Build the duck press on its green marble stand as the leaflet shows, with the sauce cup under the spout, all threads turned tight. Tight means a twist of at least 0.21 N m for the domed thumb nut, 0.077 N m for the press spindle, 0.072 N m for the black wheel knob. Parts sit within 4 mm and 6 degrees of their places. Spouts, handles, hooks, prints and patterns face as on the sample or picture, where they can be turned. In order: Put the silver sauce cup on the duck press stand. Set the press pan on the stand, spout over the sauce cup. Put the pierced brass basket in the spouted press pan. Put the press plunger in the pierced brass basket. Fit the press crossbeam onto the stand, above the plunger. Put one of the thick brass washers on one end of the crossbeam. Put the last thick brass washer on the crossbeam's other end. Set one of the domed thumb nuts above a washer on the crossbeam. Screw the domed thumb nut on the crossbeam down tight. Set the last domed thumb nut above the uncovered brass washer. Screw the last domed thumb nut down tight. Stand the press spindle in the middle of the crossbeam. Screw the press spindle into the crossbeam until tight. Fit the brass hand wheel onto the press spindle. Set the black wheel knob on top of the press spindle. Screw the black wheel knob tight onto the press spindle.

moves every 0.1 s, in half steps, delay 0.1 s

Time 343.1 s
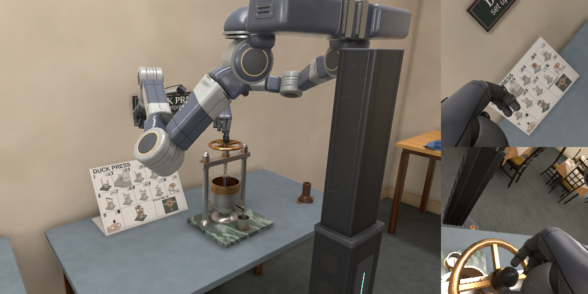C516 R512582588500600500513500401018t515524624i515571626m507544574r490540566l478539559e577529589 L446570531500600501537501407054t515488624i524418625m506419625r490460566l479461559e471555440

hold
hold
hold
hold
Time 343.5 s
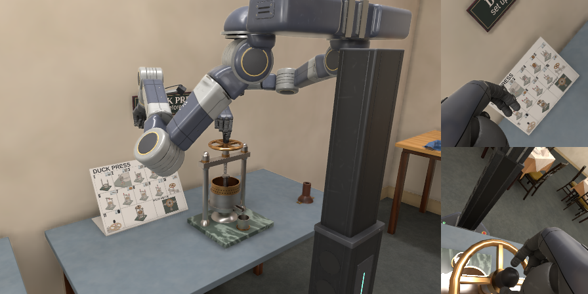C516 R512582588500600500526500403018t515524624i515571626m507544574r490541566l479539560e572526588 L446569531500600501537501407054t515488624i524418625m506419625r490460566l479461559e471555440

hold
R501500498500502500500t500505500i500494500
R501500498500504500500t500506500i500493500
R502500500500508500500t501506499i501493499r500500499l500500499
